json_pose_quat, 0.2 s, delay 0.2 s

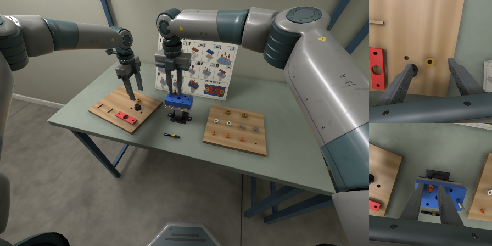R 673 63 991, 0 0 -100, -23 -97 0, 30. L 740 269 924, 0 0 -100, 97 -23 0, 76. Base. Head 2 49. Camera 135 4 1400, 65 2 -76, 3 -100 0
{"right": {"position": [0.673, 0.063, 0.991], "rotation": [0.002, 0.993, -0.116, -0.002], "gripper": 0.030}, "left": {"position": [0.740, 0.269, 0.924], "rotation": [0.002, -0.785, -0.619, 0.002], "gripper": 0.076}, "base": [0.000, 0.000, 0.000], "head": [0.033, 0.855]}

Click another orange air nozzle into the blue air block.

{"right": {"position": [0.645, 0.016, 1.033], "rotation": [0.001, 0.993, -0.116, -0.001]}, "left": {"rotation": [0.002, -0.785, -0.619, 0.001]}}
